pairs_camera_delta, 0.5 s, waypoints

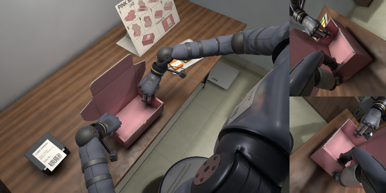R 24 7 972, -6 50 86, -58 68 -44, 5, tips 16 39 124, 24 59 125, 6 58 123, -10 44 56, -22 42 51. L -140 143 868, -21 36 91, -66 63 -41, 4, tips 15 -38 124, 23 -57 125, 6 -57 125, -10 -43 56, -22 -42 51. Base. Camera 1648, -2 -56 -83

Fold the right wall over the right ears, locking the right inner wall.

R: position x=-19 y=+7 z=+18 rotation rx=+0.0 ry=-2.3 rz=-2.7 grip=-5 thumb thumb_x=+1 thumb_y=+20 thumb_z=-8 index index_x=-2 index_y=-9 index_z=-3 middle middle_x=-1 middle_y=-4 middle_z=-1 ring ring_x=+0 ring_y=-1 ring_z=+1 little little_x=+0 little_y=+0 little_z=+0 | L: position x=-7 y=+16 z=+14 rotation rx=+0.5 ry=-2.2 rz=-2.8 grip=-4 thumb thumb_x=+2 thumb_y=-21 thumb_z=-9 index index_x=-1 index_y=+9 index_z=-4 middle middle_x=-1 middle_y=+11 middle_z=-5 ring ring_x=+0 ring_y=+0 ring_z=+0 little little_x=+1 little_y=+0 little_z=+1 | base forward=+0 left=+0 turn_left=+0.0
